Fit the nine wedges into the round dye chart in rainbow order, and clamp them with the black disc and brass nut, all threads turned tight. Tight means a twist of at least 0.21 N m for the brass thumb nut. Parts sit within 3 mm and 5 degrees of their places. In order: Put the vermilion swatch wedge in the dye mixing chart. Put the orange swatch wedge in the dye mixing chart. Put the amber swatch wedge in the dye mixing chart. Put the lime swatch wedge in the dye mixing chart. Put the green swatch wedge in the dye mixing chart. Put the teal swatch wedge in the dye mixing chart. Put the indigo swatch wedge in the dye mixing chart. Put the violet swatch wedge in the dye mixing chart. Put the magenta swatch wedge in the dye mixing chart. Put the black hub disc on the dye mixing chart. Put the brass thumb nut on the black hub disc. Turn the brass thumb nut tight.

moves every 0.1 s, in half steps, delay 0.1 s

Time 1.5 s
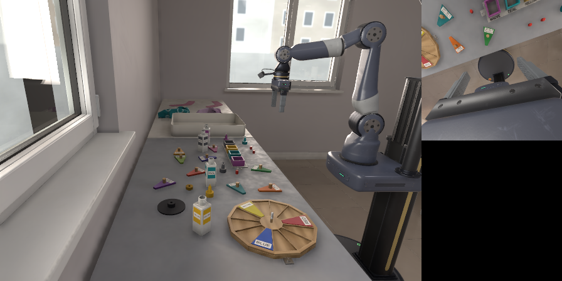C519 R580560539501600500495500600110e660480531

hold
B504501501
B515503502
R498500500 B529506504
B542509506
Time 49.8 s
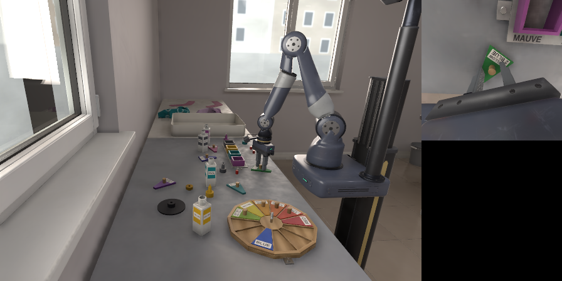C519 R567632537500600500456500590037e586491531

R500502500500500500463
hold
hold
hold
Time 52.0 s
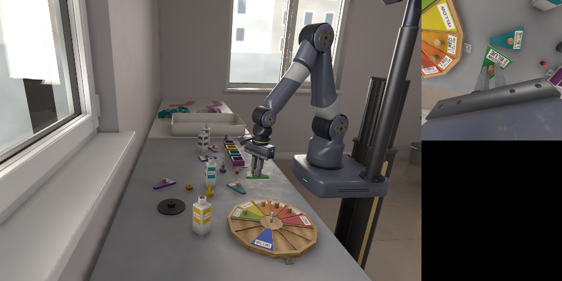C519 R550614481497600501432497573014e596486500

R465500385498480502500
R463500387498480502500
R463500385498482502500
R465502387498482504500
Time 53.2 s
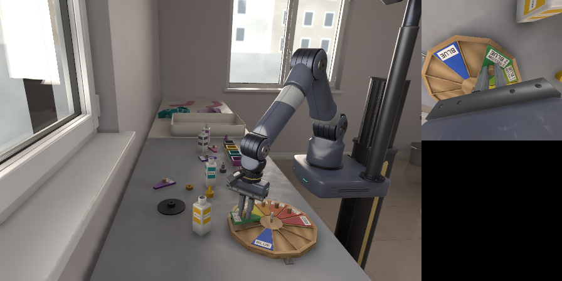C519 R533623426494600499415495553014e581507470

hold
hold
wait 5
R502500504
R502504504500504500500
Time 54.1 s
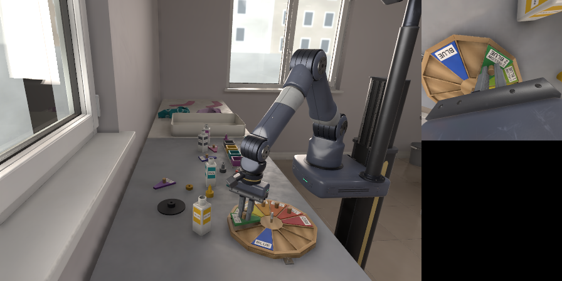C519 R533625426494600499415495553014e581508469

R502508504500508500500
R502510502500508500500
R502510502
R502508502
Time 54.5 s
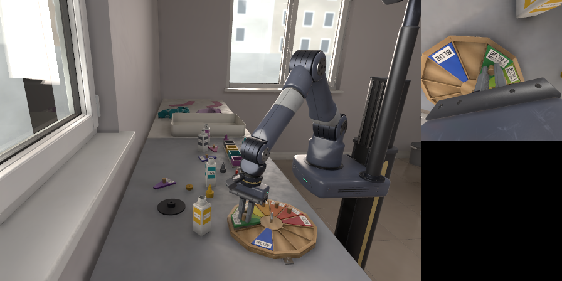C519 R533627426494600500418495557014e581509469

R506504502500500498500
R506504502500500494500
R504506502500500490500
R502508502500500490500
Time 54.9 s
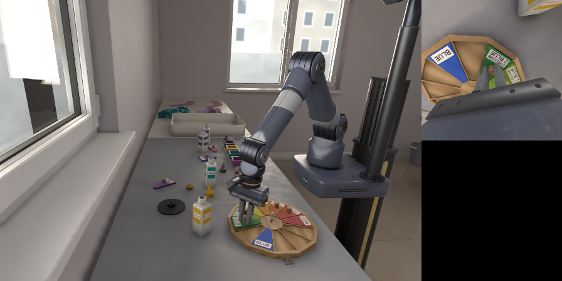C519 R534628426497600500418497557014e580510468

hold
R502500502500500498500
hold
hold
R502500502500500500511
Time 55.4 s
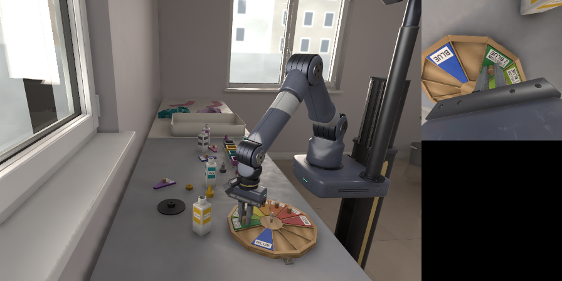C519 R533629426500600500418500557014e578511468

hold
hold
hold
R500494502500500500512
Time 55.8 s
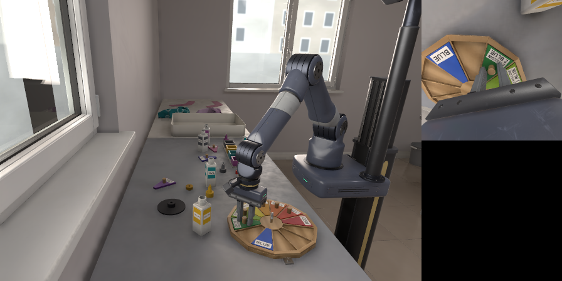C519 R534629426500600500418500557025e578511468

R500476502
R500456512500502500500
R503446540500510500500
R504452568498518500500
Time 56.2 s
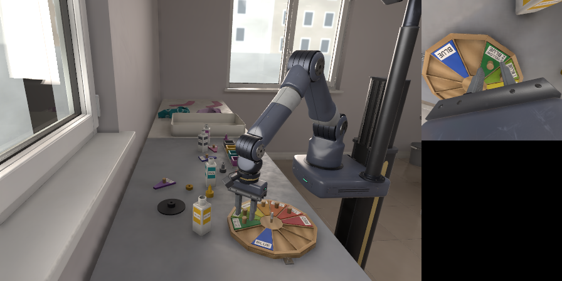C519 R534623428500600501419500558037e580509470

R503470594498528500500
R503488610500538500500
R503498614502542500500
R503498616502542500500
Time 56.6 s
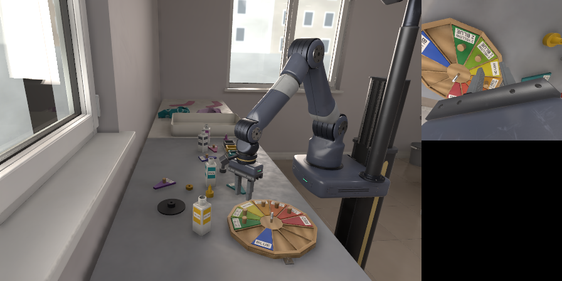C519 R534617449500600500435501576037e583499482

R503498614500540500500
R505500612500540500500
R505500612502538500500
R503502604502532500500
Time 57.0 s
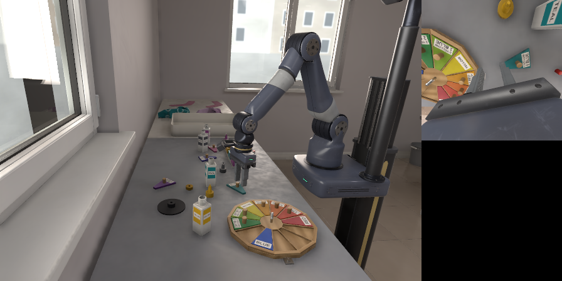C519 R535618474500600500461501592037e584494494

R504510580500520500500
R502516552500510500500
R501518526
R502516508
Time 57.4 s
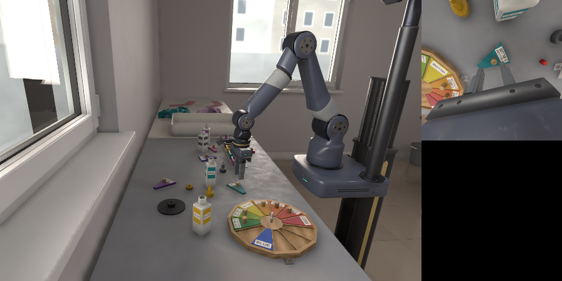C519 R535620489500600499474501597037e583493503

R500508500
R500502500
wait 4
R500500500
hold
R502500500
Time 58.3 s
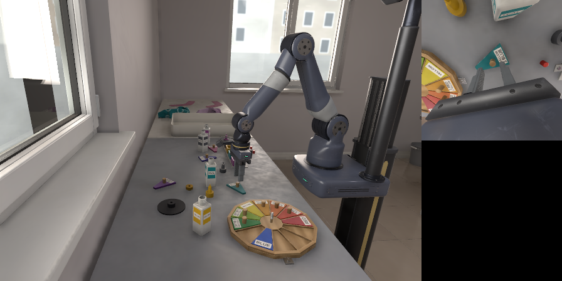C519 R535622490500600500474500597037e581494503

hold
hold
R502516504
R502534506
R502540506
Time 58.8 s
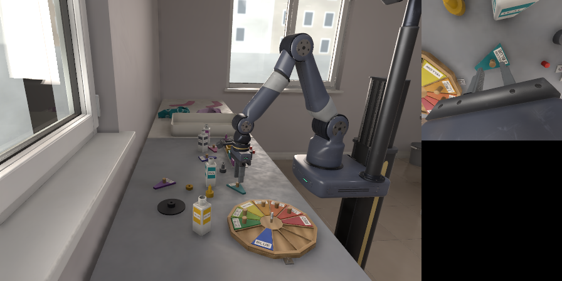C519 R535625490501600500474500597037e580494502

R502534502500500502500
R502524502
R502516500
hold
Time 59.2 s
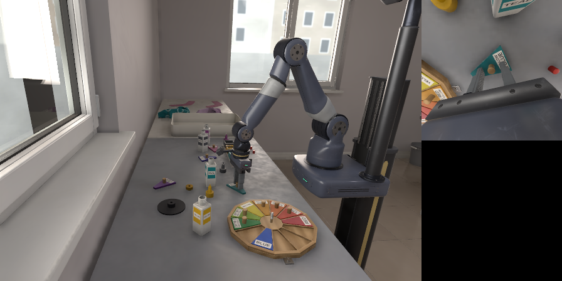C519 R535632490500600500474500597037e575498501

hold
hold
R500502502500500500463
hold
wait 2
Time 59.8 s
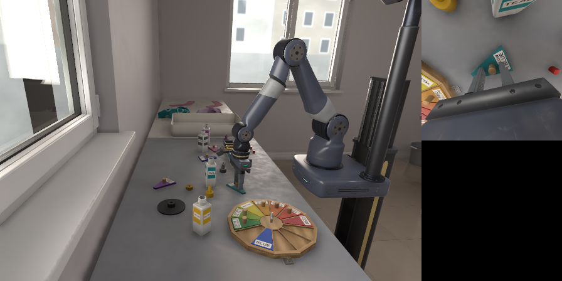C519 R535632490500600500474500597029e574499501

hold
R502502500
hold
hold
R502480500
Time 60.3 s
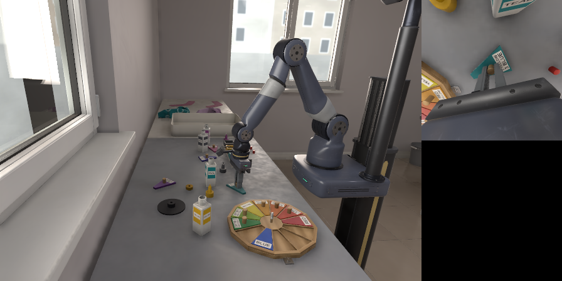C519 R535632490500600500474500597014e574499501

R502454492500496500500
R503434468502480500500
R504430440502462500500
R503444412502442502500
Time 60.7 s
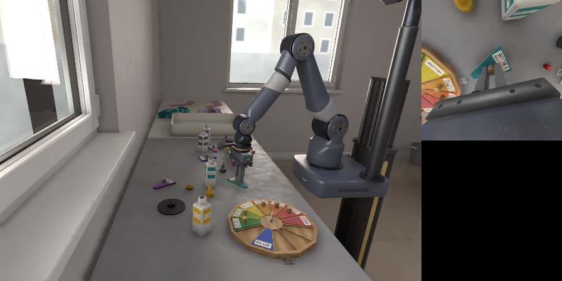C519 R535621485500600501464499593014e581494501

R503466396502426502500
R503484386502418502500
R505494384500418502500
R505498384500418504500
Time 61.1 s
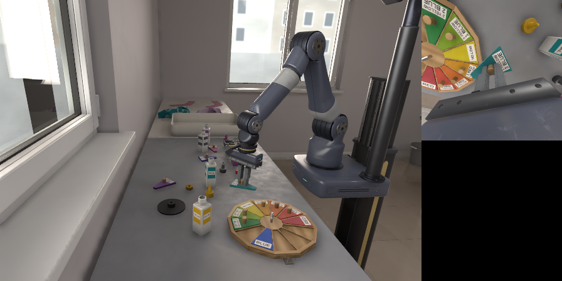C519 R536615462497600502420497560014e586493492

R503498384500416504500
R503498386498418504500
R503500386498420504500
R505504386498424504500
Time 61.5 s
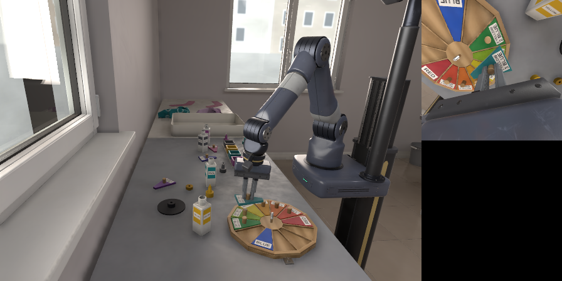C519 R537615436495600499400495500014e587498479

R505512394498434502500
R504528422498456502500
R501540456498480500500
R501534482
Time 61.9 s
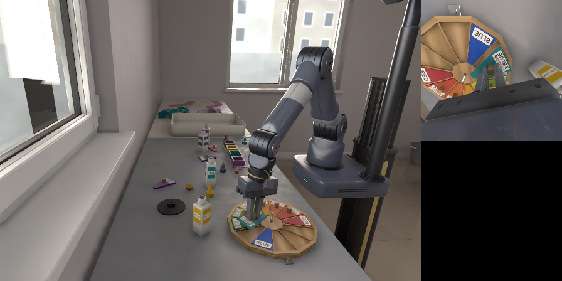C519 R538620416494600496409493460014e585506468

R500524496
R502512504
R502506504
hold
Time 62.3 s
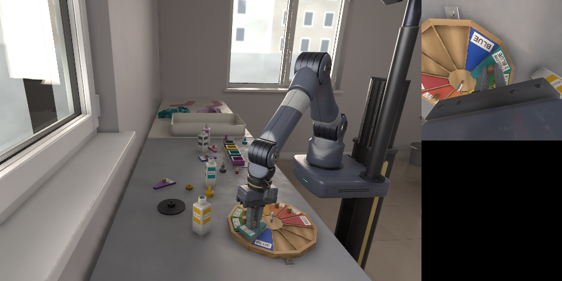C519 R538625415495600496409493459014e583510465

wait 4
R500498504
hold
hold
hold
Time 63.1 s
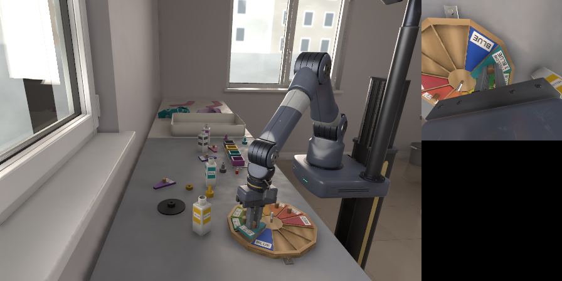C519 R537625415495600496409493459014e583510465

hold
R498502504
R496506508500502500500
R496508508
R498508506
R500508504
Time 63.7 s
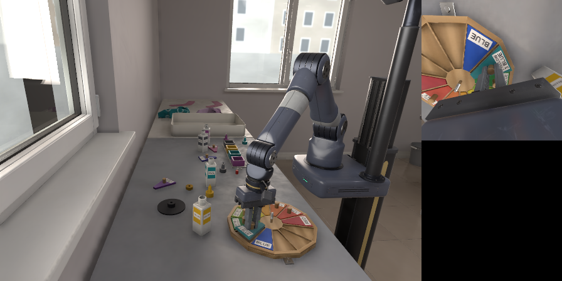C519 R537626416495600496408493460014e582511465

R502508504
R504508504502500500500
R506506506504500496500
R504506504504500494500
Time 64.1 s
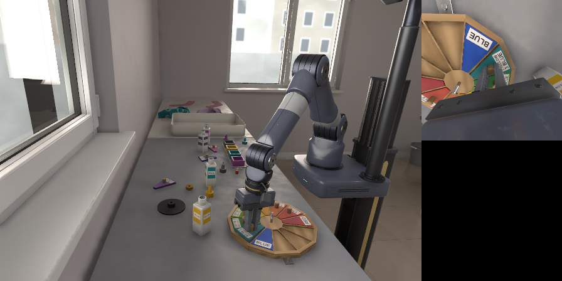C519 R537628416495600496408494461014e582512464

R500506504506500492500
R500506504
hold
hold
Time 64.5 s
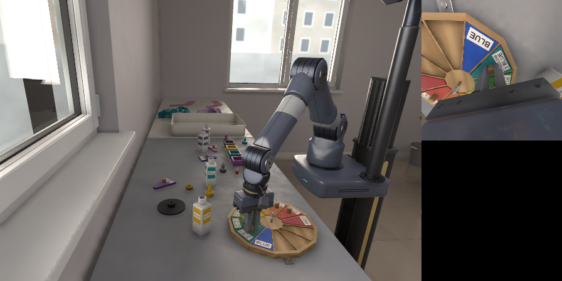C519 R537629416500600500408500460014e580514463

R502498502500500500500
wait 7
R502498502500500500511
hold
hold
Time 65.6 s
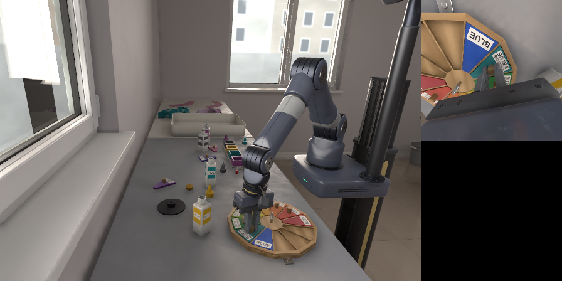C519 R537629416500600500408500460019e580514463

hold
R500494502500500500512
R500478502
R500456506
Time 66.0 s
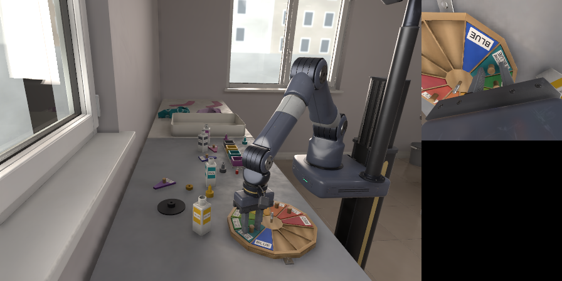C519 R537628416500600500408500460037e580514463

R503436528500502500500
R508428556500504500500
R511446586500506500500
R511470610500508500500
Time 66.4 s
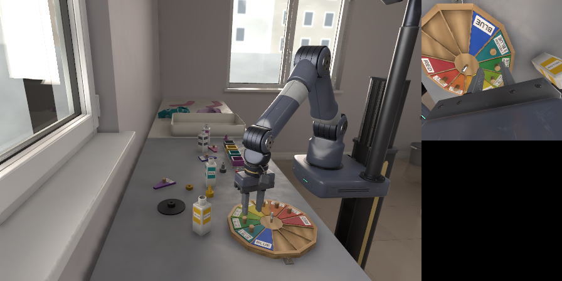C519 R538615424500600500407500462037e584505470

R508488622500510500500
R506496624500512500500
R502498624500514500500
R498498622502514500500
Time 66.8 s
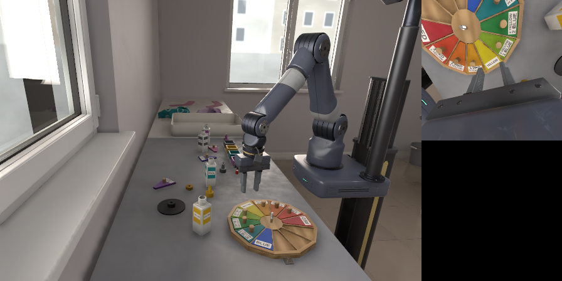C519 R539613451500600499405500470037e588495485

R494500622502512500500
R490500626502512500500
R484498624502514500500
R480498621502514500500
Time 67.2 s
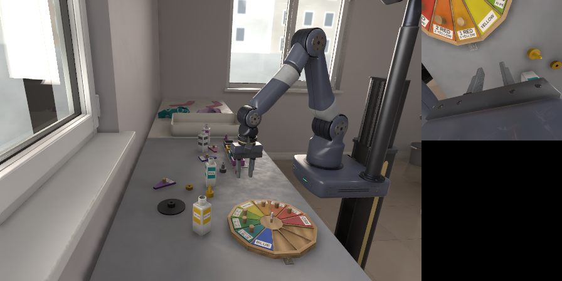C519 R538612478500600500402500480037e589490497

R476500621500512502500
R475500619500512502500
R468498621502514500500
R465498619502514500500
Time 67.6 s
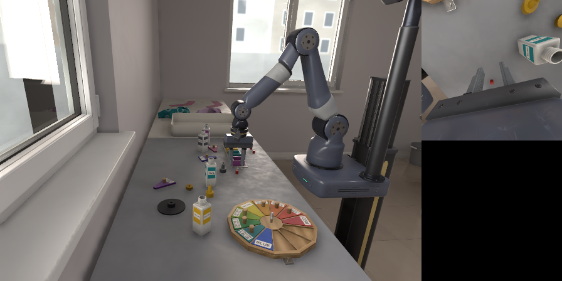C519 R532612504500600499401499490037e587489510

R461500617502512500500
R457500619502512500500
R453500613502512500500
R449500611502514500500
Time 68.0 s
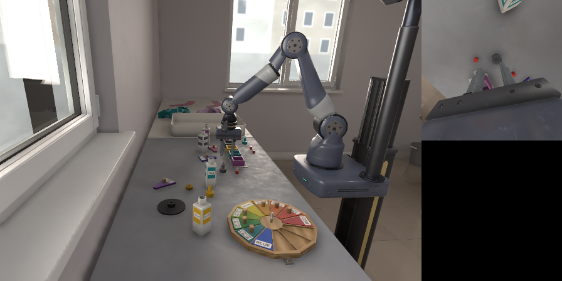C519 R523612530500600499400500500037e582492521

R447500608502514500500
R445500608502512500500
R441504604502510500500
R443514594500508502500
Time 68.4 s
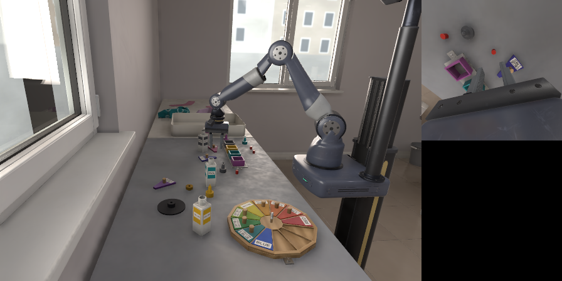C519 R511613554500600500400500509037e575499533

R460530567
R477542539
R490536514502500500500
R498522504
